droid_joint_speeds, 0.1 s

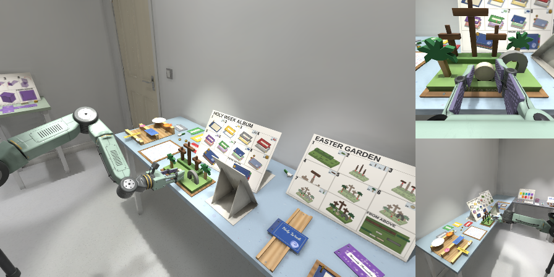R joints -20 103 121 115 -10 -86 57, 834 -209 851, 98 1 -19, 1 -100 0, 42. Torso joints 619. Base. Camera 411 -861 1439, 61 64 -46, 73 -68 2

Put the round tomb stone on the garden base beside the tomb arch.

[0.01, -0.02, 0.02, -0.01, 0.02, 0.00, -0.01, 0.72, 0.000, 0.000, 0.000, 0.00]
